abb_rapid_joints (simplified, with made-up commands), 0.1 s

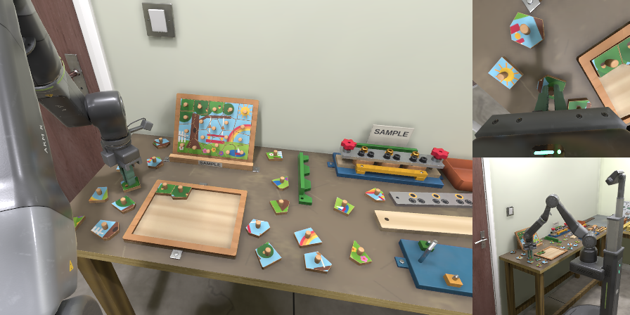R joints -30 50 86 0 44 60, 538 199 824, 0 0 -100, -50 -87 0, 10. Torso joints 449. Base. Camera 27 -186 1331, 79 12 -60, 16 -99 2
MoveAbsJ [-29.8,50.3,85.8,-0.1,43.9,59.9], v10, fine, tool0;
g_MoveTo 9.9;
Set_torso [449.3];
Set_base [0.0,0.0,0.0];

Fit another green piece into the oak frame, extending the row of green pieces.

MoveAbsJ [-29.8,47.9,85.6,-0.2,46.6,57.7], v150, fine, tool0;
g_MoveTo 0.0;
Set_base [-0.1,-0.2,0.0];
